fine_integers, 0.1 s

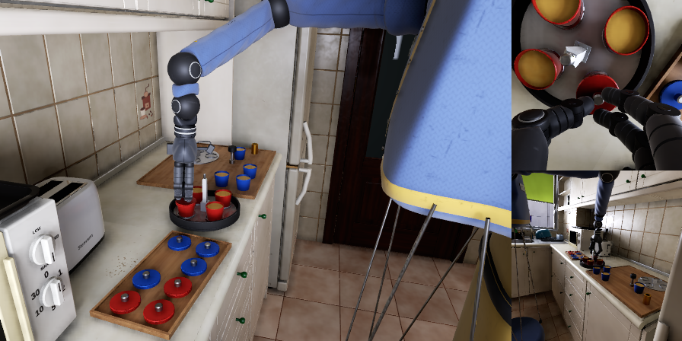R 716 -59 984, 3 6 -100, -52 85 3, 3, tips 0 -15 176, 15 15 178, -15 6 176. Base. Camera 156 759 1462, 35 -86 -38, -92 -39 4
71609,-5885,98390,-8391,29838,714,301,0,-1480,17616,1517,1516,17799,-1517,627,17634,0,0,0

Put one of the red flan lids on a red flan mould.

71574,-5872,98092,-8382,29844,753,0,0,-674,17261,1517,418,17349,-1517,250,17479,0,-1,1
